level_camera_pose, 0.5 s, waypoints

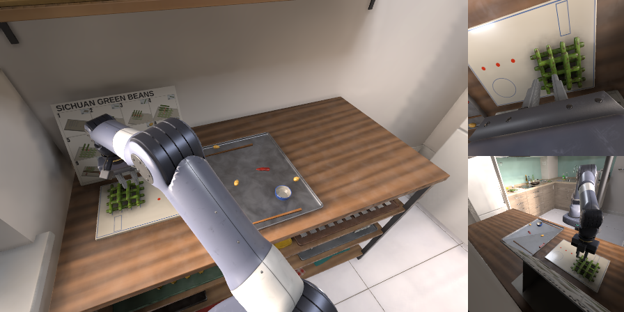R -348 594 482, 1 100 0, -93 1 -37, 26. Base. Camera 674, 0 70 72, 100 0 0
R413648370501600500407501463026 B500500500

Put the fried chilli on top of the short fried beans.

R458647382501600500434501425025
